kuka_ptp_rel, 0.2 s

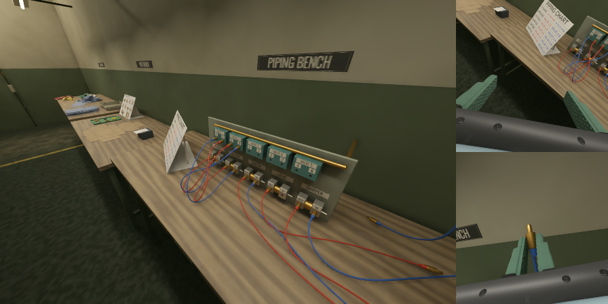R joints 126 84 -67 116 29 -70 56, 489 -550 1431, 86 -50 9, -51 -86 -1, 15. L joints 81 129 -46 124 120 -41 -5, 360 515 1251, 83 -9 -55, -11 -99 0, 110. Torso joints 464. Base. Camera 168 0 1407, 87 0 -49, 0 -100 0

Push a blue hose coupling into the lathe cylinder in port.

R: PTP_REL {A1 5.09, A2 -1.75, A3 -6.90, A4 5.14, A5 2.45, A6 -5.92, A7 3.96}
R: GRIP(0.0)
L: PTP_REL {A1 0.19, A2 -0.02, A3 0.04, A4 -0.01, A5 -0.02, A6 -0.15, A7 0.05}
